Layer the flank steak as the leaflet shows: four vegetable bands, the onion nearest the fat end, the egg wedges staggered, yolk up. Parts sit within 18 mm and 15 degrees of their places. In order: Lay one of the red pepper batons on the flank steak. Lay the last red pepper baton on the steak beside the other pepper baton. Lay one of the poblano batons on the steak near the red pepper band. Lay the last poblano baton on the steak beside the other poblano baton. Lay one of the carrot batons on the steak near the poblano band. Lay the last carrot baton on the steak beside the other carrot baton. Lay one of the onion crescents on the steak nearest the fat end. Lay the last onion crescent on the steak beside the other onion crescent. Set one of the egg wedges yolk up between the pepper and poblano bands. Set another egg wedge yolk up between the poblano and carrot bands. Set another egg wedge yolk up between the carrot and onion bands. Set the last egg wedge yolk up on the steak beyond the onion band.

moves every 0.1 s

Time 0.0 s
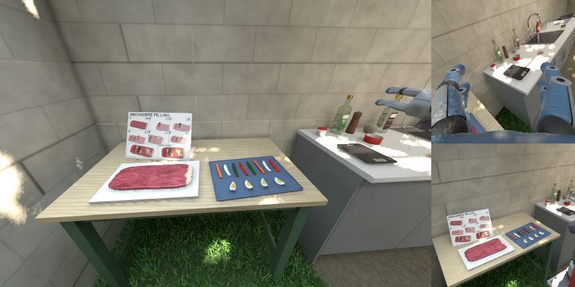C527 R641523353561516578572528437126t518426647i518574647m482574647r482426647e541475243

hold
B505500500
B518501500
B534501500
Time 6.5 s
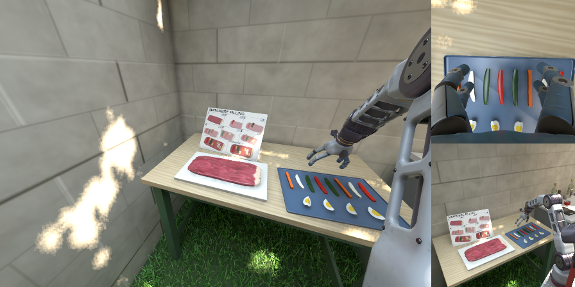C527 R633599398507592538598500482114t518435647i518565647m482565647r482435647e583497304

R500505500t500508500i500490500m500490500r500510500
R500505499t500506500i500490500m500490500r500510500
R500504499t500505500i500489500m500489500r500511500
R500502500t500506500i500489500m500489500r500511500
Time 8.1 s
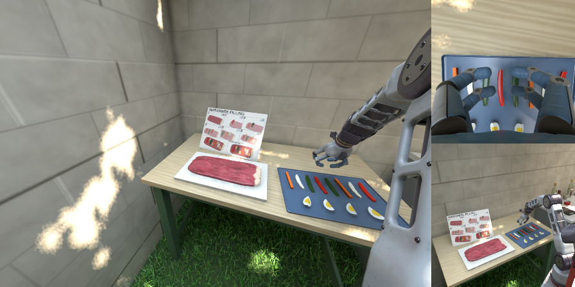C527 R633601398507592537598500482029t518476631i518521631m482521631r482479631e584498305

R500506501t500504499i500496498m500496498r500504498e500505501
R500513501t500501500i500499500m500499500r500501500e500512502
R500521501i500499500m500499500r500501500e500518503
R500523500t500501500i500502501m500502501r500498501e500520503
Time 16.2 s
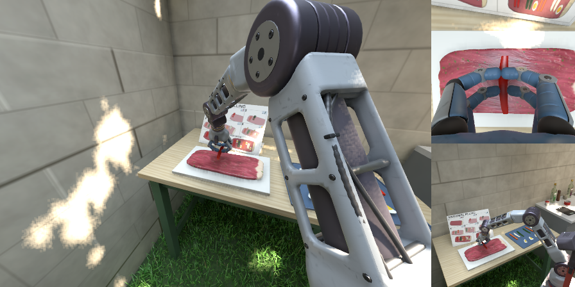C527 R505592417512592537596499471000t518490628i518505627m482514631r482487631e526497312

R449501512
R455503510500501501500
R463506509
R474510506
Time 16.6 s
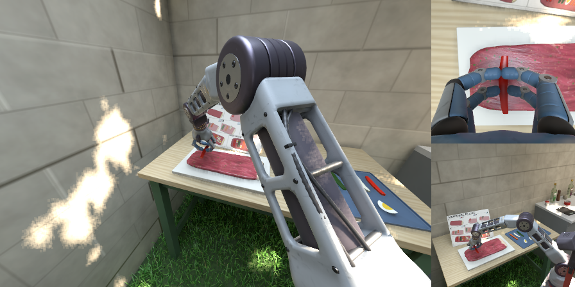C527 R486593421512592537595500469000t518490628i518505627m482514631r482487631e516505317

R484512504
R493510501501500500500
R498507500
hold
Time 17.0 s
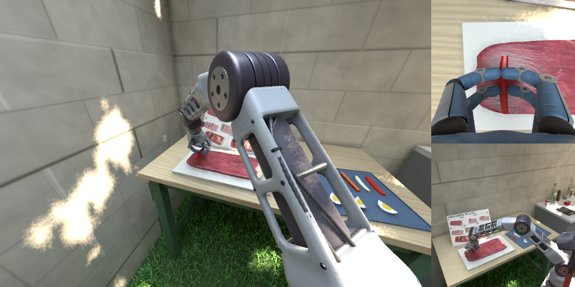C527 R482597422512592537595500469000t518490628i518505627m482514631r482487631e513508319

hold
hold
R501505504
R501511508500501500500
R501515508
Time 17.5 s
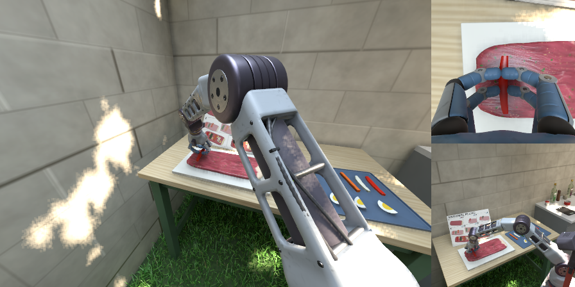C527 R482599423512592537595500469000t518490628i518505627m482514631r482487631e513510320

R501514504
R501510502
R500506500
hold
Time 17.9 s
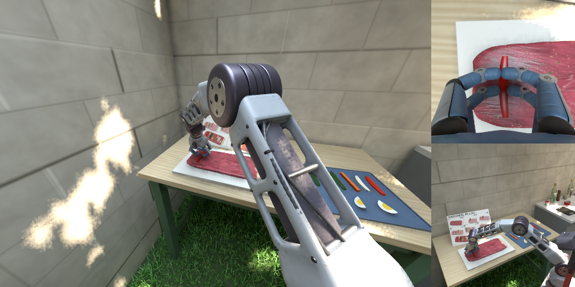C527 R482603425512592537595500469000t518490628i518505627m482514631r482487631e512512322

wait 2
R500501500t500499501i500501501m500492496r500508496
R500500500t500496502i500506502m500497498r500502498
Rt500492502i500512503m500503499r500496499
Rt500492502i500513503m500506500r500494500
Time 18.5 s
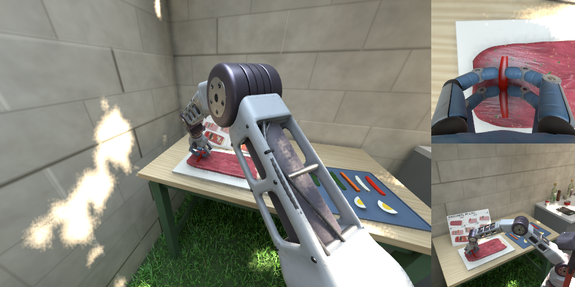C527 R482603425512592537595500469013t518484630i518513629m482515630r482485630e512512322

Rr500494501
hold
R500499500t500499500
hold
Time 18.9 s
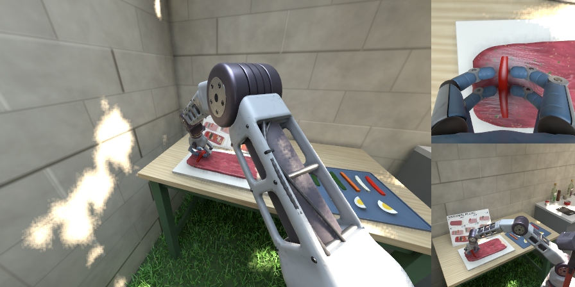C527 R482603425512592537595500469023t518480631i518519631m482520631r482480631e512512322

hold
hold
R500495500t500499500i500501500
R501488500
R508480498
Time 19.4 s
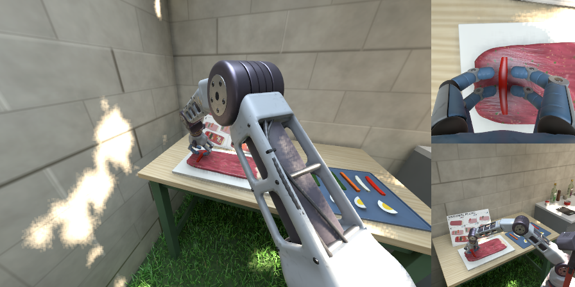C527 R483600425512592537595500469024t518480630i518520631m482520631r482480631e513511322

R517477496
R532480492
R545488489
R553493487
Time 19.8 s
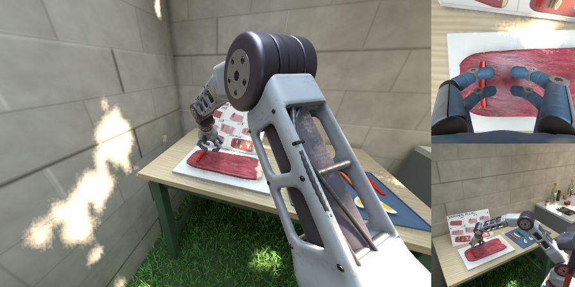C527 R497593421512592538595500469025t518479630i518520631m482520631r482480631e520503316

R553498487
R553499487
R553500487
R554500487
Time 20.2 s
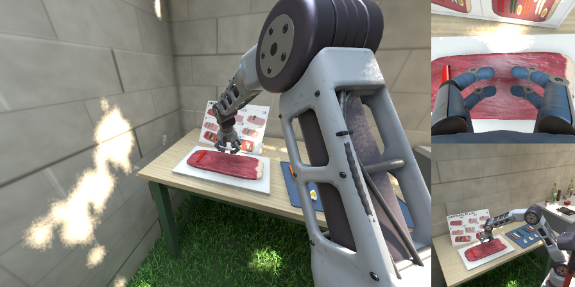C527 R520593415512592538595500469025t518479630i518520631m482520631r482480631e531495310

R553500487499500500500
R553499487
R553500487
R553500487
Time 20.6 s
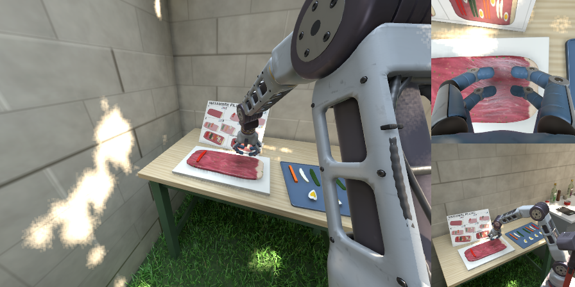C527 R543593410512592537595500469025t518479630i518520631m482520631r482480631e541490305

R553500487
R553500487
R553500487
R553500487500500500500
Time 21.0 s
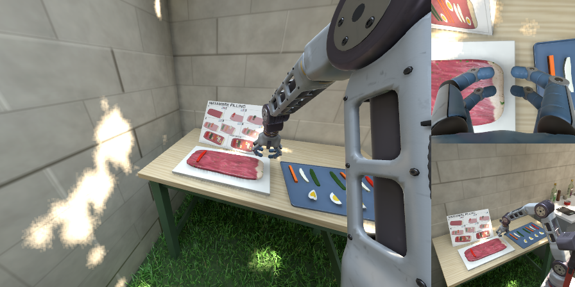C527 R562593405512592537595500469025t518479630i518520631m482520631r482480631e550488301

R553500487
R553499487
R553500487
R553500487
